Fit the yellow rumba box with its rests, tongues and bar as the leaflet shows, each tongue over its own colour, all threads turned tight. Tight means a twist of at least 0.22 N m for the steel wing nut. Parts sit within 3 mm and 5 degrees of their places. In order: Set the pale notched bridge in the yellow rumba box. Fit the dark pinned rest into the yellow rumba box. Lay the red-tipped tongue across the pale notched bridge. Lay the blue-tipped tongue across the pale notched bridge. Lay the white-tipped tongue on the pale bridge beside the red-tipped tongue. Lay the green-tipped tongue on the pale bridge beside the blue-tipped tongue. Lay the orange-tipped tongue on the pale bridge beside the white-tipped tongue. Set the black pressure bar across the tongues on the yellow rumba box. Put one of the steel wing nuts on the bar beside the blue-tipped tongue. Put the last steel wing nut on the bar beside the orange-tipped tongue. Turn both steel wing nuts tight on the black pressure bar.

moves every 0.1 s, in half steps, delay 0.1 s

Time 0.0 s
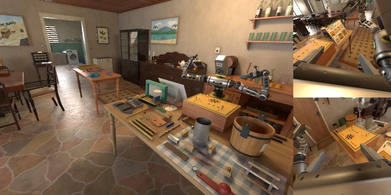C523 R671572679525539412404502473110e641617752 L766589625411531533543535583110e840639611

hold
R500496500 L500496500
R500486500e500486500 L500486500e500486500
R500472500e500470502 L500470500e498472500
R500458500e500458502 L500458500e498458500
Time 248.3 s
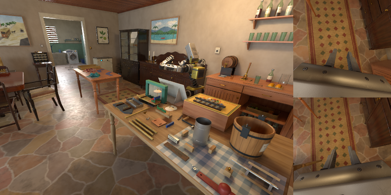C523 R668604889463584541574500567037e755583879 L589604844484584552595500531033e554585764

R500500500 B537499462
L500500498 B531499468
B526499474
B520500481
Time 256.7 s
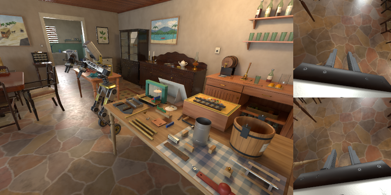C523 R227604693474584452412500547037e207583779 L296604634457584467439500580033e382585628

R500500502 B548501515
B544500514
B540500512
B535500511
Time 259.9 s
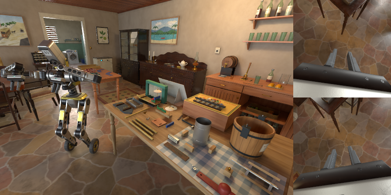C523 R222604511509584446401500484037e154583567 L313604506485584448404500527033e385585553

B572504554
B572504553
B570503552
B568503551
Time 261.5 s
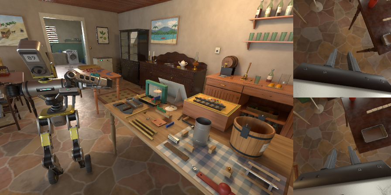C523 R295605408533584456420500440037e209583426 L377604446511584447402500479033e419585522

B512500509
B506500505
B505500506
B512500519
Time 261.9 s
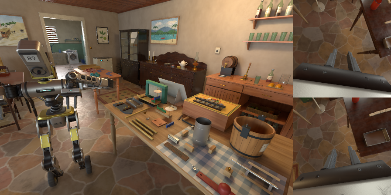C523 R298604405534584457421500438037e212583421 L380604445512584447403500477033e421585521

L502500500 B523501537
R506502497 B531501550
B534501554
B530501547
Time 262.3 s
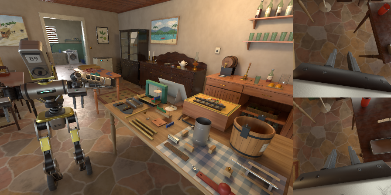C523 R320605396539584462430500428037e232583401 L396604447519584449407500464033e425585528

B520501532
B508501513
L496498501
R496498501
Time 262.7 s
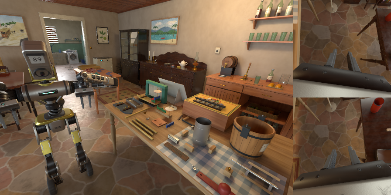C523 R330604394541584464435500424037e242583393 L403604448522584450409499458033e427585531

hold
hold
hold
hold
B501500502
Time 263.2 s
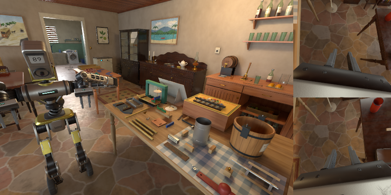C523 R329604394541584464434500424037e242583393 L402604448522584450409500458033e427585531

B505500507
B510500515
B515500523
B519501531
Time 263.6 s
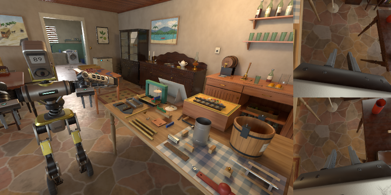C523 R336604392543584466438500422037e249583388 L407604449524584451411500455033e428585533

R502500500 L502500502 B524501538
B529501544
B533501550
R502500500 B536502556
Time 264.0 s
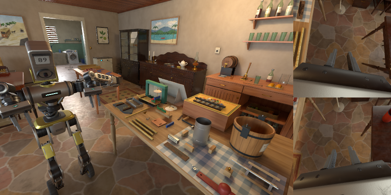C523 R359604388547584472448500414037e273583373 L422604455530584455417500444033e432585541

R502500502 B539502562
B542503567
B545503571
L500502502 B548503575
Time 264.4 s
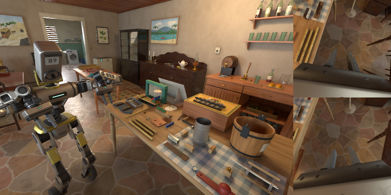C523 R394604389552584482466500406037e313583357 L442604466539584462430500428033e435585553

B550504578
B551504580
B552504581
B553504583
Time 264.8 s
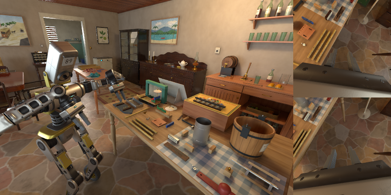C523 R435605399554584495490500400037e364583348 L463605486547584472450500414033e435585568

B553504583
B552504583
B551504582
B551504580
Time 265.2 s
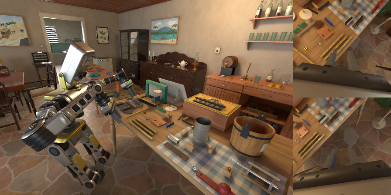C523 R474605419554584509515500401037e418583352 L479605510552584485473500404033e432585583

B549504577
B547503573
B545503570
B542502566
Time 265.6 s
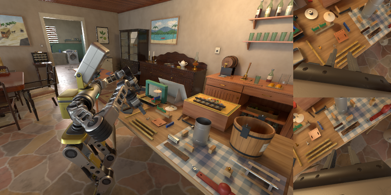C523 R504605446551584520537500407037e464583367 L489604535554584497495500400033e426585595

B538502561
B535502555
L500498498 B531502549
B527501542
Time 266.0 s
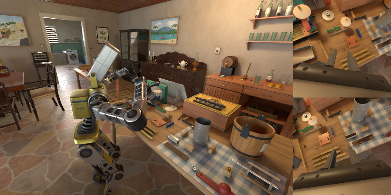C523 R522605470546584529553500415037e496583386 L492605555554584506513499401033e419585604

B523500536
B519500529
R500500498 B514500521
B508500513
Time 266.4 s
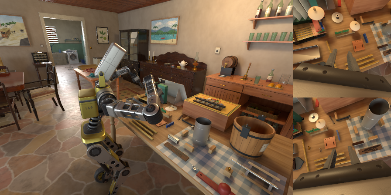C523 R530605483544584533560500420037e512583397 L492605566553584511522499402033e416585607

R497498496 L500500498 B503500506
hold
hold
hold
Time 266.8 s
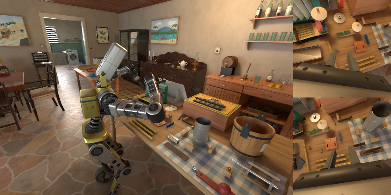C523 R530604484543584533561500421037e513583398 L492605567553584512523500403033e415585608

hold
L503514493499498504500
L505532485497496509500
L511558474497494515500
L518580464496490521500
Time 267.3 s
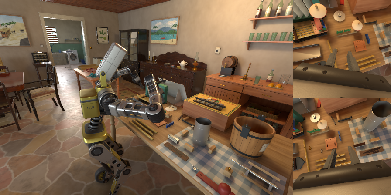C523 R530604484543584533561500421037e513583398 L493609565549586512525499403033e420587607

L521594458492488526500
L520598454490488526500
L518600454490488526500
L518600454492488524500
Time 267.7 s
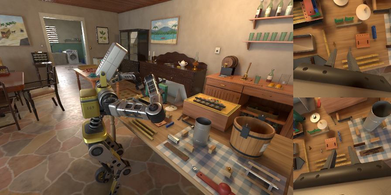C523 R530604484543584533561500421037e513583398 L497630555530595510533499406033e435594601

L520598452490488524500
L520596452488488524500e554538462
L520594454490490524500
L517586458490490522500
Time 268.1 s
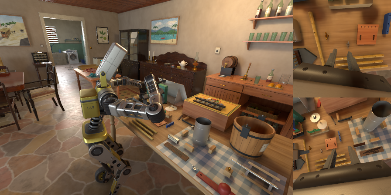C523 R530604484543584533561500421037e513583399 L501652545511599505542500409033e447603593

L512564467491492516500
L509540480496494509500
L504518491498498502500
hold
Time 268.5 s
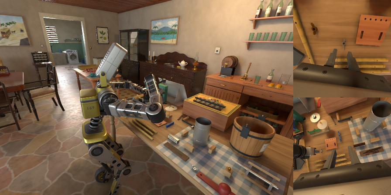C523 R530604484543584533561500421037e513583399 L504664539500600500546500411033e451608588

hold
hold
hold
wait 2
L502508502500496500500
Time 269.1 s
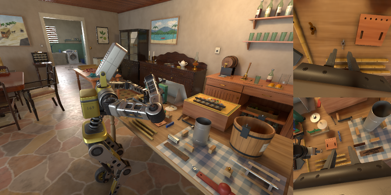C523 R530604484543584533561500421037e513583398 L504664539500600500546500411033e451608588

L506518501498490500500
L511538502498484502500
L513554504500480502500
L509562503500486500500
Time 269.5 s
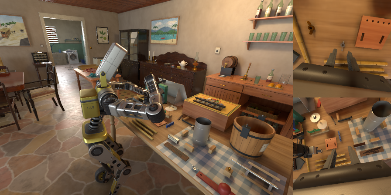C523 R530604484543584533561500421037e513583398 L505670539499600500554500416033e451612587

L504556501500494498500
L500542500
L500526500
L500512500
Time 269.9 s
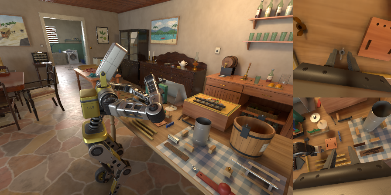C523 R530604484543584533561500421037e513583398 L506681539500600500558500418033e451617585

hold
hold
L500498500500500500467
hold
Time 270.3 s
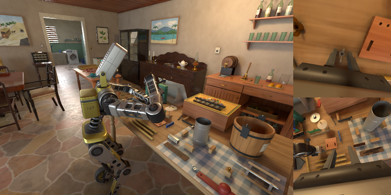C523 R530604484543584533561500421037e513583398 L506682539500600500558500418028e451617585

hold
hold
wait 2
R504506491498494502495 L500486500
R511514480498488502500 L500470502
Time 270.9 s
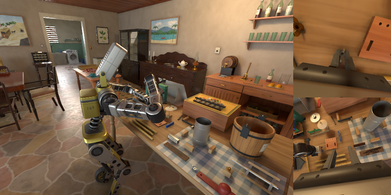C523 R531605484542584534562500422033e513583398 L506680539500600500558500418017e451616585

R520526464497480505500 L499444504502502498500
R528536450493472507500 L494420511503504495500
R532542441491466508500 L487408521506508491500
R533544437491464508500 L481406532512512486500
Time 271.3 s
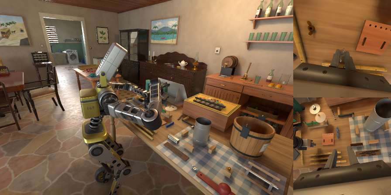C523 R536612474531587537576500435032e506589387 L505665542504600502555499417017e449609590

R533544437489464508500 L477408539513516481500
R535542437489464506500 L477408541513516479500
R535544437489464504500 L477408541511516480500
R535544435489462504500 L477406539511514480500
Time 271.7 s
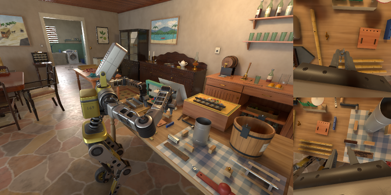C523 R544622460517591537591500458032e500592380 L500644551521597510545499411017e440599598

R535544435489462504500 L477406539511514480500
R535544435488464502500 L478406536509516480500e446456526
R535544435486464501500 L478408536509516480500e441460525
R537542434486464501500 L478408536508516478500e437466522
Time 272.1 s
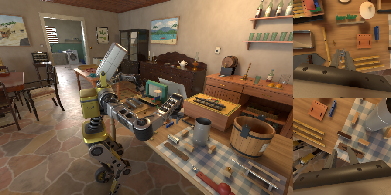C523 R551631446505595531599500484032e498593379 L495624559537592513534500406017e428590604

R537544434488464500500 L478412536506514479500
R537544434488462500500 L481418532505512481500
R537544434487462498500 L486438523506510487500
R539544434487464496500 L492462514504506491500
